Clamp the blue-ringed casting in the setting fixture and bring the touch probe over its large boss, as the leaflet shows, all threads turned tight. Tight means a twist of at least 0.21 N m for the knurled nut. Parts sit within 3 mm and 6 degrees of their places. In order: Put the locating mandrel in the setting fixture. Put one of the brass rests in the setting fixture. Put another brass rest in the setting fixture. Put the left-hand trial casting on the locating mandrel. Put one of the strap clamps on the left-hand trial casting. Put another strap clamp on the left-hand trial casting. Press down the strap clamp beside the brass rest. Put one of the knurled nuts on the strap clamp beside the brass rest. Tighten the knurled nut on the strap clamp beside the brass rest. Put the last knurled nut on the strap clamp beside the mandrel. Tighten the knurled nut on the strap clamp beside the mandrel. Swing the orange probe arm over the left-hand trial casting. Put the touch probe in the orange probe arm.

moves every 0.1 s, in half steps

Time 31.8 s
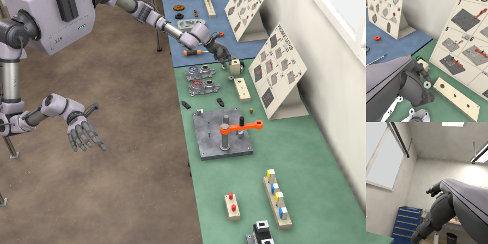C542 R418738495560544433494420441096t515488623i526605624m505606625r484606622l460602603e316768562 L537805703536580452457469415015t515475624i522432625m505456575r489460566l473462560e435748739

L517502618507470501500
L516504619507470498500
L516506619508470497500
L516508619508468497500
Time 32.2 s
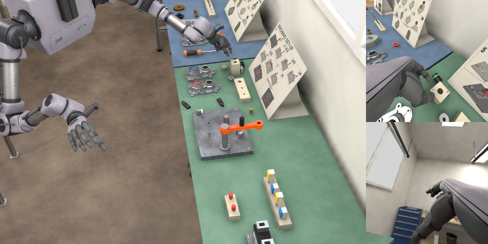C542 R418738495560544433494420441096t515488623i526605624m505606625r484606622l460602603e316768563 L541806730546582466477474406015t515475624i522432625m505456575r489460566l473462560e437738747

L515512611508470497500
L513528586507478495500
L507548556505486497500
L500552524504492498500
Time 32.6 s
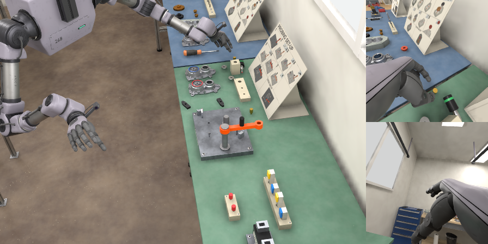C542 R417738495560544433494420441096t515488623i526605624m505606625r484606622l460602603e316768563 L543814747552582477491478403015t515475624i522432625m505456575r489460566l473462560e438741744

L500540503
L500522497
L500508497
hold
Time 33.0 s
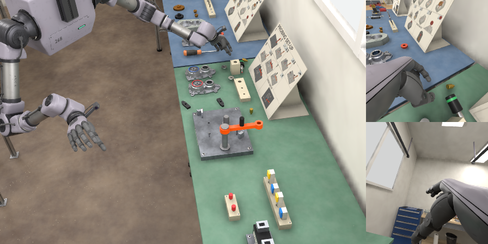C542 R418738495560544433493420441096t515488623i526605624m505606625r484606622l460602603e316768563 L543818747553582477491479403015t515475624i522432625m505456575r489460566l473462560e438746739

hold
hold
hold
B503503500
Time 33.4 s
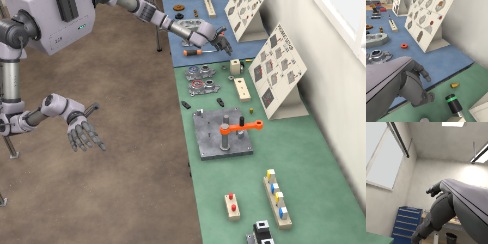C542 R418738495560544433494420441096t515488623i526605624m505606625r484606622l460602603e316768563 L543818747553582477491479403015t515475624i522432625m505456575r489460566l473462560e438747739

B510513500
B520525499
B527534499
B527535499
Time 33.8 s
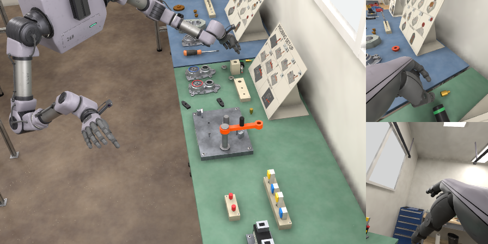C542 R431738498560544433493420441096t515488623i526605624m505606625r484606622l460602603e327768565 L558817750553582477491479403015t515475624i522432625m505456575r489460566l473462560e450747741

B523529499
B514517499
hold
hold
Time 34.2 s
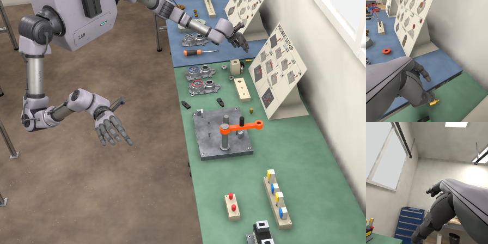C542 R439738499559544433493419441096t515488623i526605624m505606625r484606622l460602603e338768568 L566817751552582477491479403015t515475624i522432625m505456575r489460566l473462560e461747743

hold
hold
hold
hold
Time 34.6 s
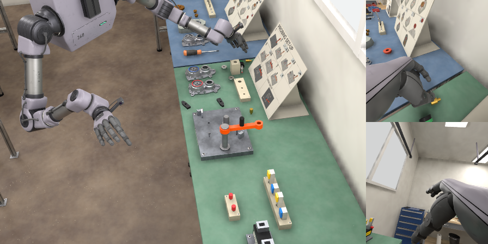C542 R438738499560544433493419441096t515488623i526605624m505606625r484606622l460602603e337768568 L565818751552582477491479403015t515475624i522432625m505456575r489460566l473462560e460747743

L492504488500490500500
L484508473498480499500
L479514460498472499500
L476516461500468500500
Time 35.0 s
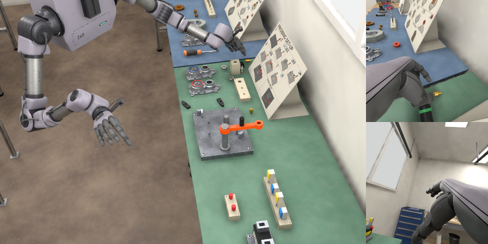C542 R438738499560544433493419441096t515488623i526605624m505606625r484606622l460602603e337768568 L562820746556582486507478403015t515475624i522432625m505456575r489460566l473462560e459751740

L482510466500474500500
L488506477498484499500
L494504489500492500500
L498502496
